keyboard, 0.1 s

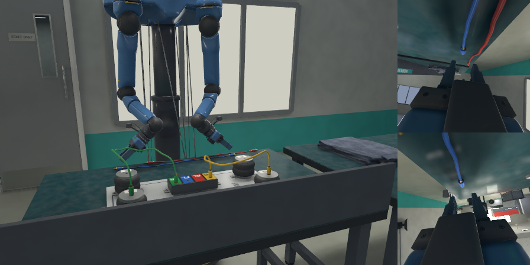R -371 437 1275, -71 66 -26, 33 -2 -94, 38. L 155 438 1461, 74 65 17, -24 2 97, 38. Base. Camera 499, 0 24 97, 100 1 0

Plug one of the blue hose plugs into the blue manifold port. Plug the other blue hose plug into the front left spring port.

R> d1 f1 L> d1 f1 s2
